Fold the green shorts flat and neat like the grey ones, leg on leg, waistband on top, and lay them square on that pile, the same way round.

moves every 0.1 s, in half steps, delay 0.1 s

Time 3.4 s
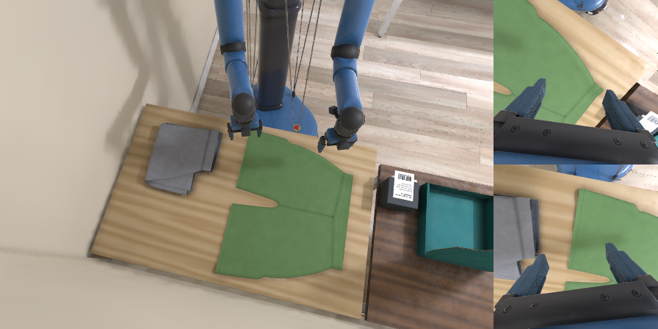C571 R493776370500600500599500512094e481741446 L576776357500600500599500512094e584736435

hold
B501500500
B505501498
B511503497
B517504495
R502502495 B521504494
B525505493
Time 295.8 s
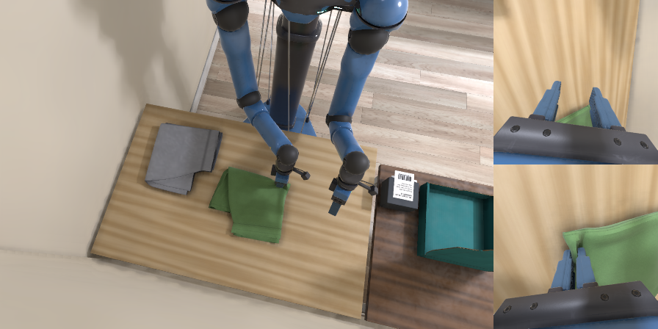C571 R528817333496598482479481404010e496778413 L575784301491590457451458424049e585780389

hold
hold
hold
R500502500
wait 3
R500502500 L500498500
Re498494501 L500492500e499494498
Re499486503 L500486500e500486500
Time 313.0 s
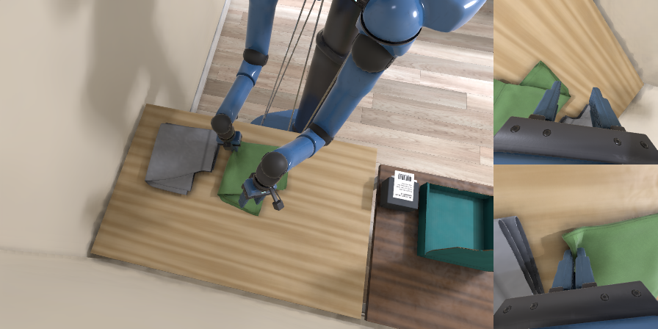C571 R480817373516599498598484488008e503756448 L496762302469591474412462473049e560755363

L464548534503512486500
L462550534503514486500
L462550534504514483500
L463550536503514481500
L465550535503516481500
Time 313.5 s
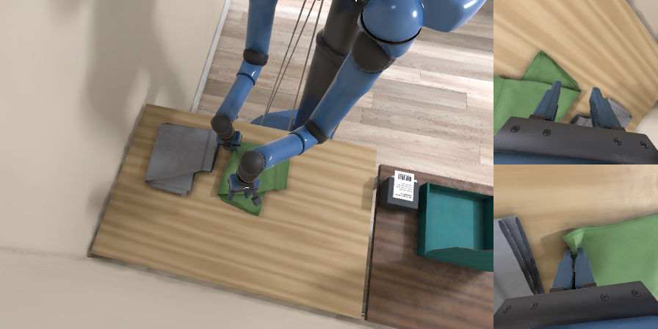C571 R480817373516599498598484488008e503756448 L486776311480596480404476483049e556754365

L466552535506516483500
L468552534506516483500
L468554534508518482500
L468554534509518484500
L470554533509518486500
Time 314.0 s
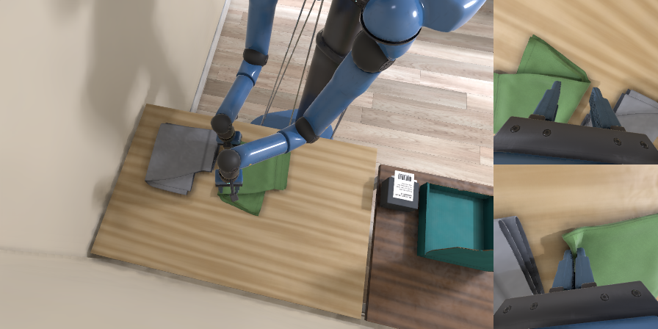C571 R480817373516599498598484488008e503756448 L476790320495599487400495498049e547751365

L472554533511518485500
L477548528509518486500
L482540524508516486500
L488530518506512489500
L492520512506508493500
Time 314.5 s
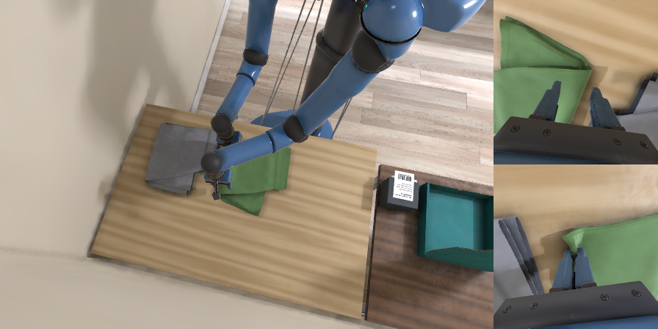C571 R480817373516599498598484488008e503756448 L469805329509600495402509515049e537747364

L496510506503504497500
hold
hold
L498504501500502500504
L495512504
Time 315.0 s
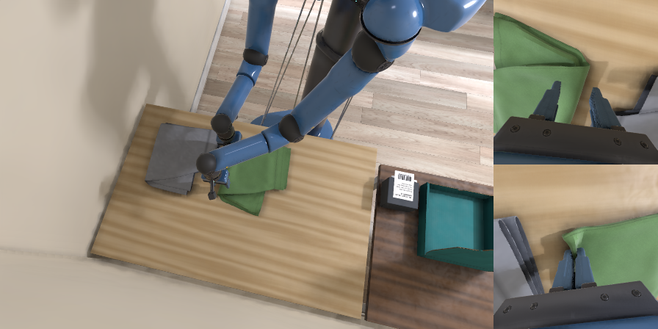C571 R480817373516599498598484488008e503756448 L468807330512599497403512519049e534745363

L493518505500504500500
L495522504500504500506
L497528503501504502500
L497532503
L499530503
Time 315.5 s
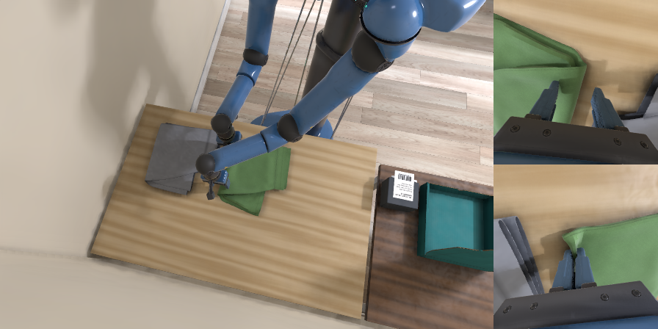C571 R480817373516599498598484488008e503756448 L467813331512599497403512522055e533744363

L498526501
L500522500
L500514500
L500506500
hold
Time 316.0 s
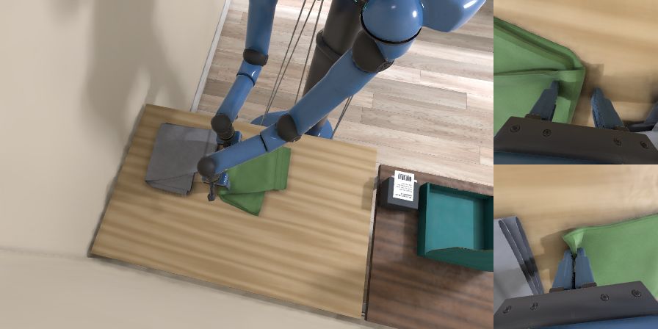C571 R480817373516599498598484488008e503756448 L467820332512599497403512522055e532743363

L500504500500500500494
hold
hold
hold
hold
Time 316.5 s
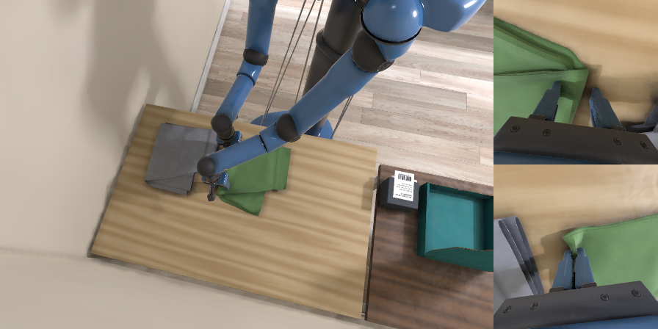C571 R480817373516599498598484488008e503756448 L467820332512599497403512522049e531743363

hold
L500502500500500500493
hold
L502504499500500500494
L504504500
L506504500500500500493
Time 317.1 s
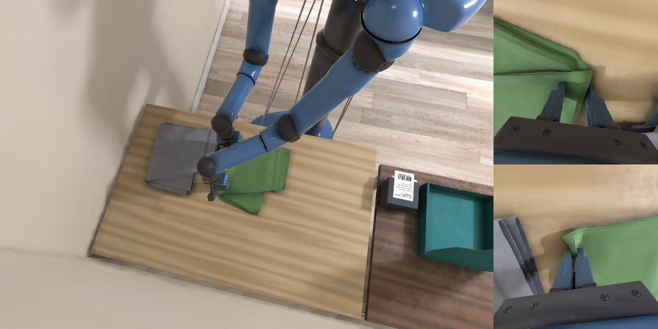C571 R480817373516599498598484488008e503756448 L467820331513599497403513522037e531743362

L508504499
L506504498499500498493
L507504497
L508506499499500498494
L508506499
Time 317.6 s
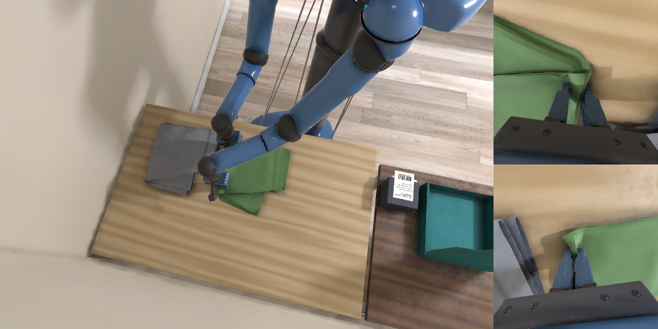C571 R480817373516599498598484488008e503756448 L468819331514599497404514522024e532743363

L510506498501500497494
L512506497
L510508498501500497494
L510508498
L513508499499500498495
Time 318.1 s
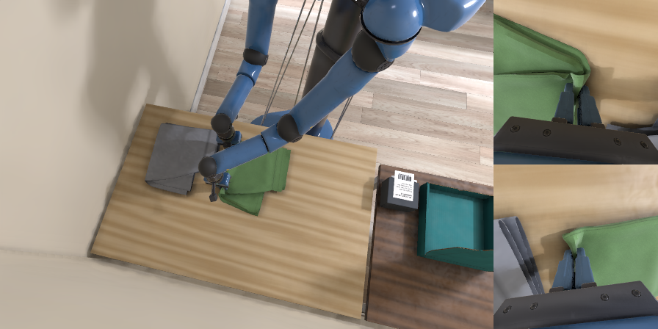C571 R480817373516599498598484488008e503756448 L470819331515599497404515522013e533744363

L513508499
L510508498501500497500
L508508499
L508508499499500498497
L506508500499500498497
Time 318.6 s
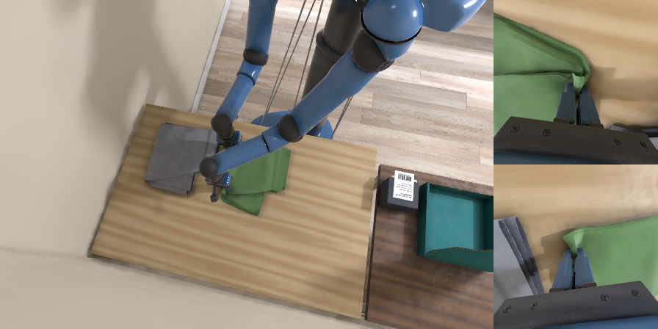C571 R480817373516599498598484488008e503756448 L471819330516599496404516522010e533744363

L506508500499500498497
hold
hold
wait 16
R499498498 L506502500
R499496498 L504498500502498499500
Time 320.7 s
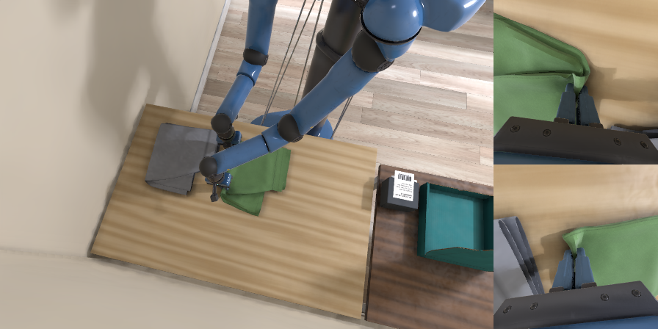C571 R480817373516599498598484488008e503756448 L471819330516599496404517522010e534744363

R500492500 L504492499
R500490500500502500500 L502484499500498500500
R500486500 L501478502
R500482500499502498500 L498474501500498500500
R498480501 L498472501
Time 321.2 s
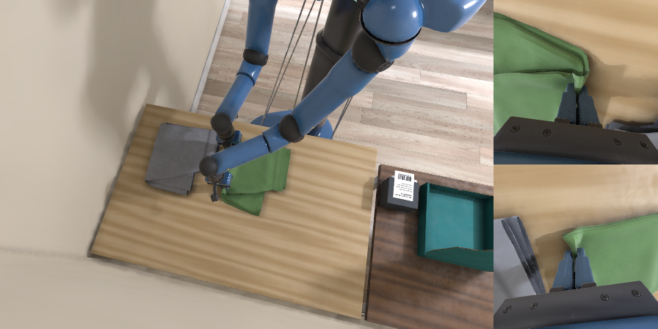C571 R480814373516599498598484487007e503757448 L472816330516599496404517521008e535745363

R497478503 L498472501499498498500
R494476502500502500500 L496474500
R493476503 L492474501500498500500
R488478503500502500500 L488476503
R484482504 L484480504500498500500
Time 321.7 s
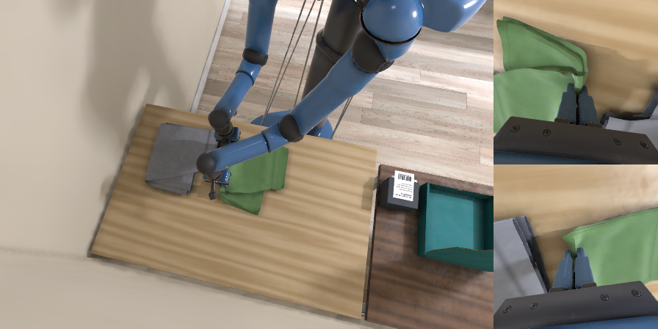C571 R479808374517599497597483485007e502757448 L470808330517598496403517520008e534745363

R483486505 L481486505
R483490505 L481490505
R484494504500502500500 L484494504
R488498503 L488496503
R494500502
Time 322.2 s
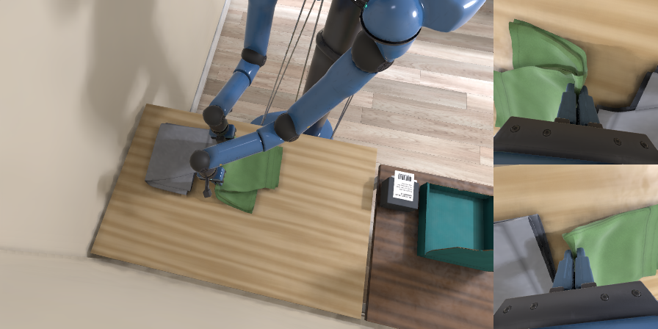C571 R474805375517599497597483484007e501756447 L466805332517598496403517519008e530742363

hold
hold
hold
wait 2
B502498500
B507491500
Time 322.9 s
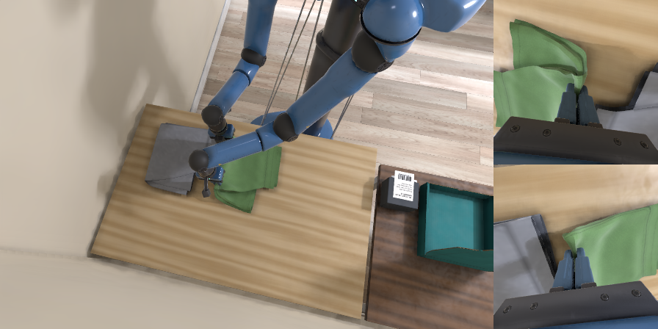C571 R474805375517599497597483484007e501756447 L465805332517598497403517519008e529742363

B514481500
B521471500
B527465499
B529462499
B528463500
